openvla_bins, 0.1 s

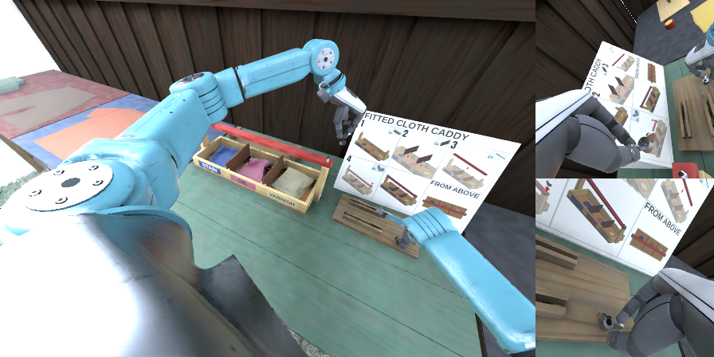R 411 193 570, 0 71 71, 88 -33 33, 5, tips 15 32 124, 16 61 125, 6 43 74. L 221 -130 564, 0 70 71, -100 5 -4, 0, tips 15 -40 124, 16 -54 126, 6 -45 64. Base. Head 49 45. Camera 1374, 0 -70 -71

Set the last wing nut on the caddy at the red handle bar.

128 128 128 128 128 128 0 128 128 128 128 128 128 128 128 128 128 128 128 128 128 128 0 128 128 128 128 128 128 128 128 128 128 128 128 128 128
